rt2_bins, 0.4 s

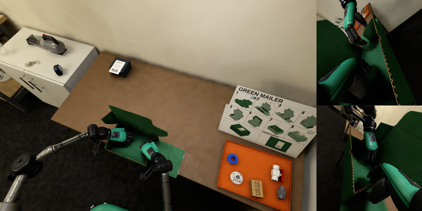R 578 -149 47, 12 18 -98, 57 79 21, 42, tips 15 17 124, 21 74 125, 4 75 125, -12 75 122, -28 78 109. L 618 13 18, 21 4 -98, -24 97 -1, 64, tips 15 -8 124, 21 -87 125, 4 -86 125, -13 -86 122, -27 -88 109. Base. Camera 386 -350 1027, 44 20 -87, 30 -95 -7

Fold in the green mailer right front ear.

0 97 172 121 127 128 176 148 128 129 128 128 128 128 128 128 128 128 128 128 128 128 128 128 128 128 128 128 128 78 128 128 128 128 129 128 128 128 128 128 128 128 128 128 128 128 128 128
